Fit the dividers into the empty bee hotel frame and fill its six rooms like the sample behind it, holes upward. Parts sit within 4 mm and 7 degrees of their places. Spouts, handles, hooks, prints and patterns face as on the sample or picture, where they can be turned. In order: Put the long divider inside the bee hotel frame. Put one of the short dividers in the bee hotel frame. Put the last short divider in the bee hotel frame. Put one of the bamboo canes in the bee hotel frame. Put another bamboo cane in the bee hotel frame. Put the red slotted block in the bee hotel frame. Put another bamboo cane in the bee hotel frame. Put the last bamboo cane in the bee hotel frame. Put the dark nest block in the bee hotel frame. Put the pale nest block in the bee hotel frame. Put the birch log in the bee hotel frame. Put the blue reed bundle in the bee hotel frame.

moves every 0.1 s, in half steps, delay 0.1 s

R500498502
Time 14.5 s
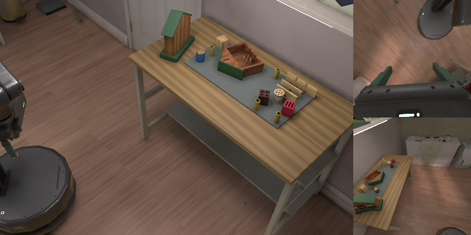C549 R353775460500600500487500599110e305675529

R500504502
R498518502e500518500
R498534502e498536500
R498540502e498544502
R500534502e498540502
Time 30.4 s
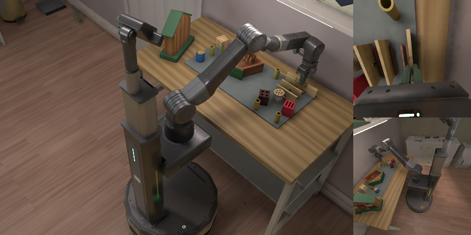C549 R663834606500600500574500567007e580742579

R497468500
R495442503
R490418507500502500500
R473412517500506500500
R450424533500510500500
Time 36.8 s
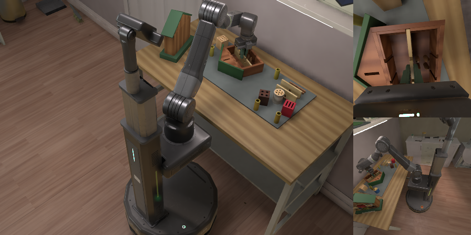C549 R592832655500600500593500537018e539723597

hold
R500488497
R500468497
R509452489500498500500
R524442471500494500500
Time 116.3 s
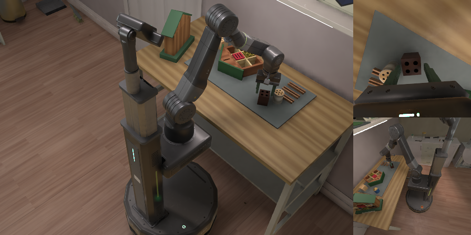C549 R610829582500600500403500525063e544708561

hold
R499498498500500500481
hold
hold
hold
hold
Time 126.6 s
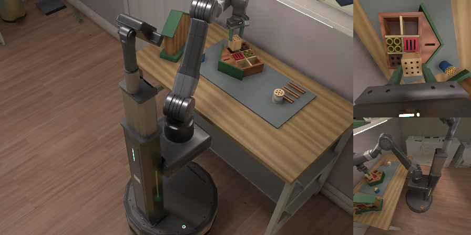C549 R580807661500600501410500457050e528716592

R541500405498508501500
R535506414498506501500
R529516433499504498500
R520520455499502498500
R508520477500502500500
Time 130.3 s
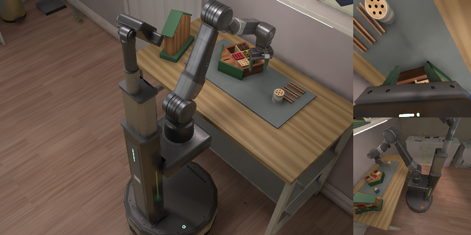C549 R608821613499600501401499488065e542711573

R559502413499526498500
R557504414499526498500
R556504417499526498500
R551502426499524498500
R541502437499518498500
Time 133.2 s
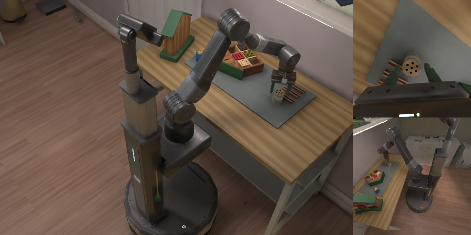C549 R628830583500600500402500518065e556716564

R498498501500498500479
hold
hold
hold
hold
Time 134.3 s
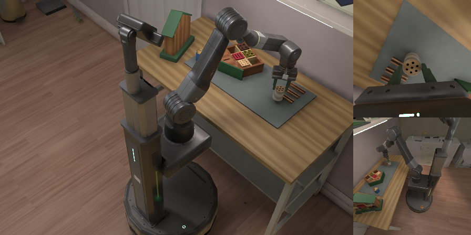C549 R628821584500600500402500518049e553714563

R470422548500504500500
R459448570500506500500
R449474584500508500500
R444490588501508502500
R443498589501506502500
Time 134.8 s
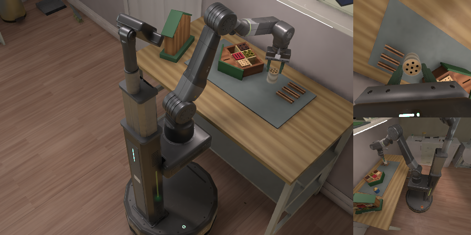C549 R618807601500600499403500523050e543709565

R445498589500506500500
R445498589500508500500
R445498589503508500500
R445500589503506500500
R445498589500506500500
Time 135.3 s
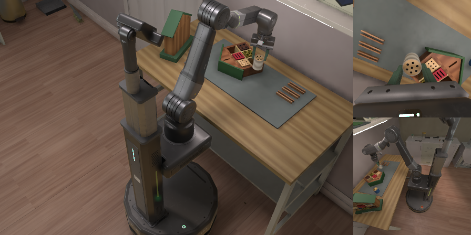C549 R604807625500600500404500529050e537710573

R445498589500508500500
R445498589500508500500
R444498588503506500500
R444498588503506500500
R446500587500508500500
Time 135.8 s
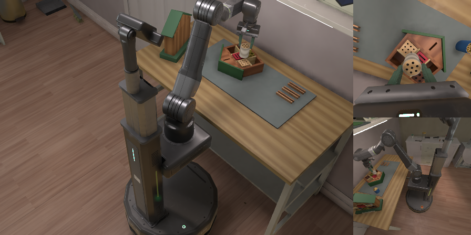C549 R589807650500600500406500535050e532713584

R451506580500506500500
R460516565501504502500
R474520540
R488520518
R496514505502500499500
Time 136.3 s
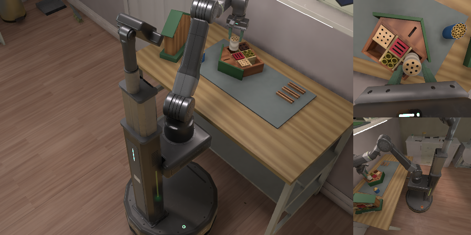C549 R579811667500600500408500539050e529719596

R499506498
hold
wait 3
R502498496
hold
hold
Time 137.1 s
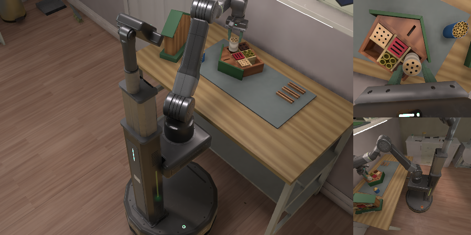C549 R579812667500600500408500539050e529719596

hold
R500504497
R500512497503500500500
R500518497
R499522498
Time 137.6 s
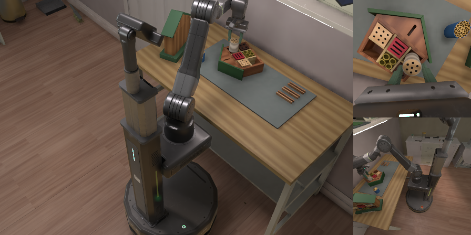C549 R579814667500600501408499539050e530719596

R499534498
R499542498
R500542497
R500534497
R499524496
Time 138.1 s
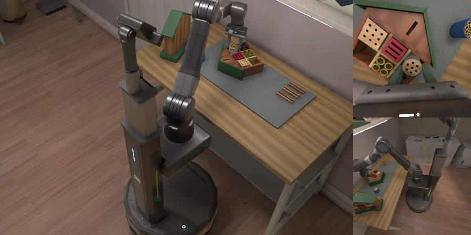C549 R579824667500600501408499539050e531722599

R499516498
hold
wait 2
R500498497500500500510
R500498497500500500505
hold
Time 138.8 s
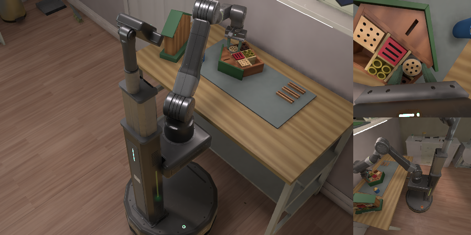C549 R579827667500600501408499539050e532723601

hold
hold
hold
R499496498
R496480498
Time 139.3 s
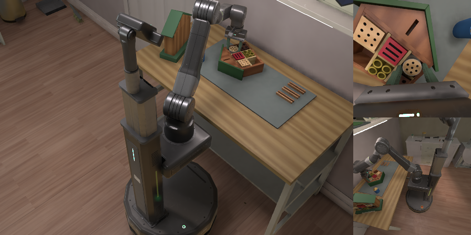C549 R579827667500600501408499539055e532723601

R486464498
R454462493500496500500
R423474491500492500510
R403490490500490500500
R398502491500490500500
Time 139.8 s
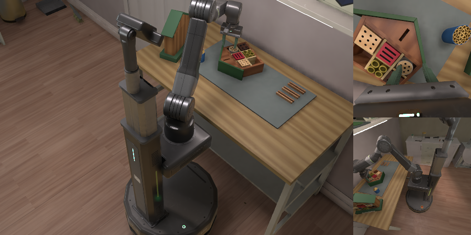C549 R570821666500600501407500536055e526718597

R395506490498490501500
R395504490498490501500
R404504492500492500500
R418504491500492500500
R441502492
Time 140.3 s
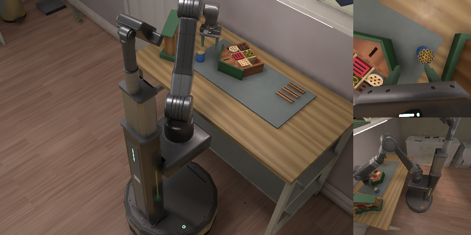C549 R542822665500600500404500528065e513713592

R462500495
R478500496500498500500
R488500496
hold
R500498497
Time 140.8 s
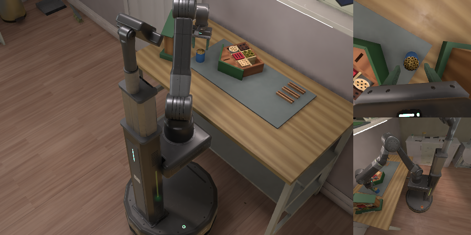C549 R532823664501600500403501525065e508712591

hold
hold
R503514498
R505528497
R504532495
R502524496
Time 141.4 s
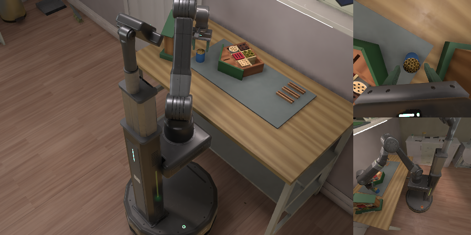C549 R533827664500600500403500525065e509713592

R500512497
hold
hold
R500498497500500500481
hold
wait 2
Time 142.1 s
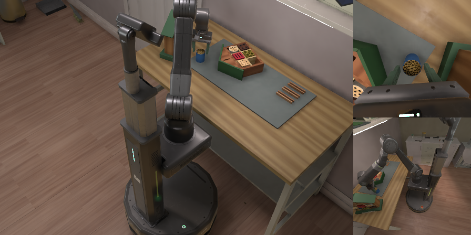C549 R533829663501600500403501525064e509714594

hold
hold
R500496497
R500478497501500502495
R500456497
R507430495500500500500
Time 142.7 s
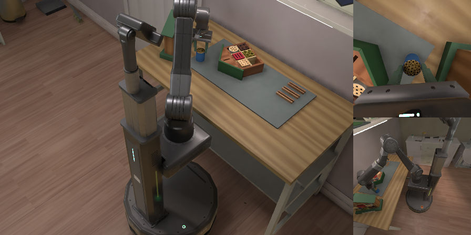C549 R533827663500600500403500525049e509713593

R515414494
R540416487500504500500
R567434477500506500500
R588460473500506500500
R598484473500506500500
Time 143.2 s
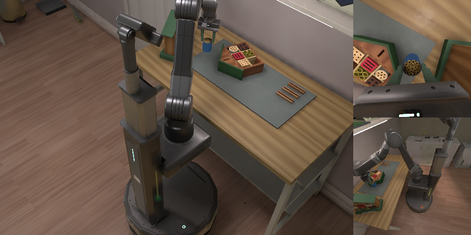C549 R544807660500600500404500528049e511708584

R601496471500506500500
R601498471499506498500
R600498469499506498500
R600500469500506500500
R601498471502506499500
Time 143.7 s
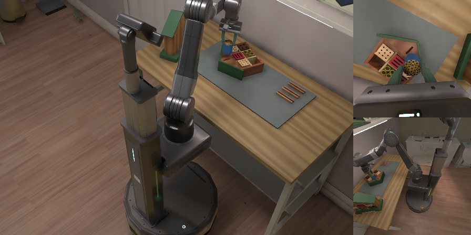C549 R571807653500600500406500533049e522710583

R601498471500506497500
R600500469499506498500
R596502470500506500500
R582512474500504500500
R562520481500504500500
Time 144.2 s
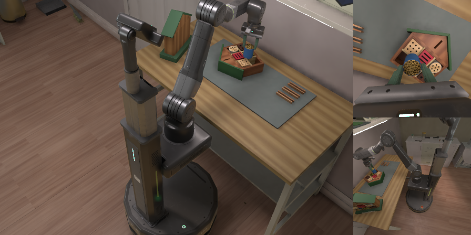C549 R600808645499600500408499538049e538715585

R535522490
R511518495
R500510497500500497500
hold
hold
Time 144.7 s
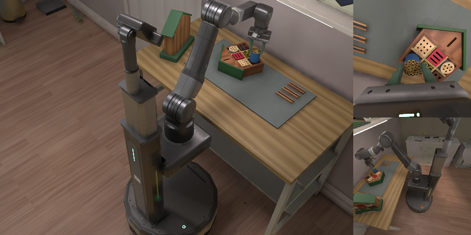C549 R605812643500600500408500539049e541717587

hold
hold
hold
R497498500
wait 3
R499506498
R499512498502500499500
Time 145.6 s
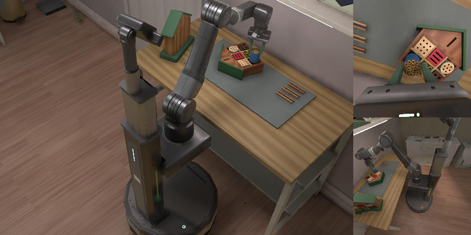C549 R604812644500600500408500539049e541717587

R500520500
R499524498
R499534498
R499540498
R499542498
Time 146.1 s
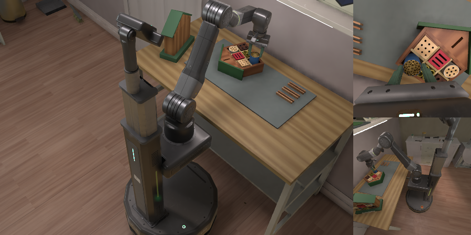C549 R604820644500600500408500539049e542719588

R499536498
R499526498
R499516498
R499506498
hold
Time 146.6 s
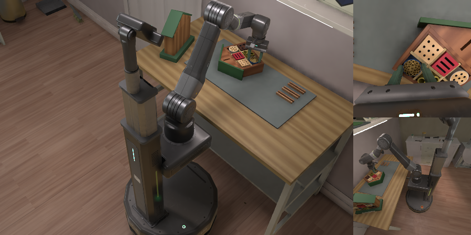C549 R604827644501600501408500539049e544721591

hold
R499500498500500500510
R499500498500500500506
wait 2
R499488498
R499470498
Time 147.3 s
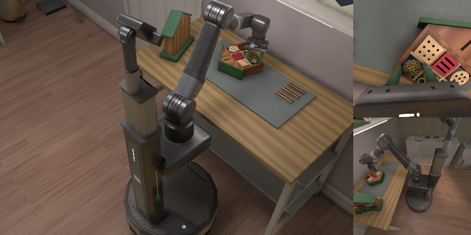C549 R604827644500600500408500539055e544721591

R492448499
R482426498
R467416499500500500535
R450416498
R441424500
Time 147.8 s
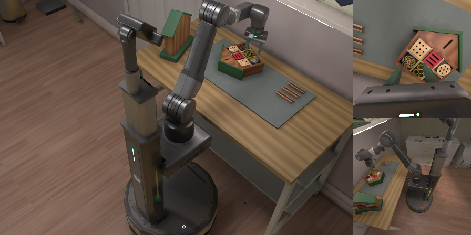C549 R599811644501600501408500540055e538716586

R443434498498500501500
R454452498
R470468499
R482480498
R489488498
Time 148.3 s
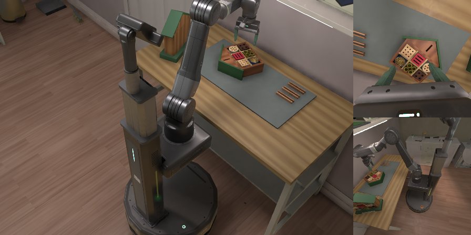C549 R588797644500600500408500540090e529709579

R494494499
hold
hold
hold
hold
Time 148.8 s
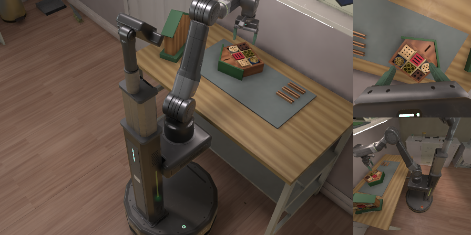C549 R587796644500600500408500539090e528709578

hold
hold
hold
hold
hold
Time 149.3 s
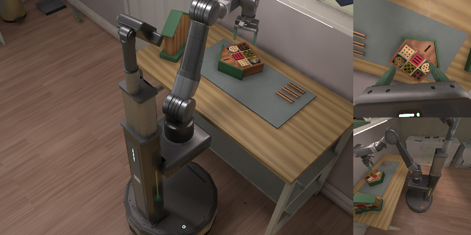C549 R587796644500600500408500539090e528709578

done
